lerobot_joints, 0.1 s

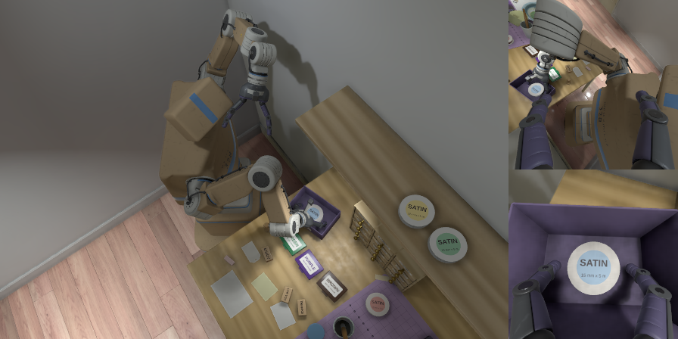R joints 130 -12 141 120 65 -6 -147, 430 -239 23, 33 41 -85, 77 -64 -1, 101, tips 0 -59 146, 0 59 146. L joints 155 8 -98 73 -8 74 -114, 236 -86 464, -30 -64 -71, -94 6 34, 126, tips 0 75 146, 0 -74 147. Torso joints 324. Camera 446 -732 1518, -16 42 -89, 99 3 -16
{"right_j1.pos": 130.3, "right_j2.pos": -12.3, "right_j3.pos": 141.1, "right_j4.pos": 120.4, "right_j5.pos": 65.5, "right_j6.pos": -6.2, "right_j7.pos": -146.5, "right_grip.pos": 80, "right_thumb_x.pos": 0.0, "right_thumb_y.pos": -58.6, "right_thumb_z.pos": 146.5, "right_index_x.pos": 0.0, "right_index_y.pos": 58.7, "right_index_z.pos": 146.1, "left_j1.pos": 154.6, "left_j2.pos": 8.2, "left_j3.pos": -97.7, "left_j4.pos": 73.3, "left_j5.pos": -7.9, "left_j6.pos": 73.9, "left_j7.pos": -113.9, "left_grip.pos": 100, "left_thumb_x.pos": 0.0, "left_thumb_y.pos": 74.6, "left_thumb_z.pos": 146.0, "left_index_x.pos": 0.0, "left_index_y.pos": -74.1, "left_index_z.pos": 146.5, "t1.pos": 324.2}

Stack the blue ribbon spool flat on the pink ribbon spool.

{"right_j1.pos": 130.4, "right_j2.pos": -12.1, "right_j3.pos": 141.7, "right_j4.pos": 120.3, "right_j5.pos": 64.8, "right_j6.pos": -6.4, "right_j7.pos": -146.5, "right_grip.pos": 80, "right_thumb_x.pos": 0.0, "right_thumb_y.pos": -58.5, "right_thumb_z.pos": 146.5, "right_index_x.pos": 0.0, "right_index_y.pos": 58.4, "right_index_z.pos": 146.2, "left_j1.pos": 154.6, "left_j2.pos": 8.2, "left_j3.pos": -97.7, "left_j4.pos": 73.2, "left_j5.pos": -7.9, "left_j6.pos": 74.0, "left_j7.pos": -113.8, "left_grip.pos": 100, "left_thumb_x.pos": 0.0, "left_thumb_y.pos": 74.6, "left_thumb_z.pos": 146.0, "left_index_x.pos": 0.0, "left_index_y.pos": -74.1, "left_index_z.pos": 146.5, "t1.pos": 323.9}
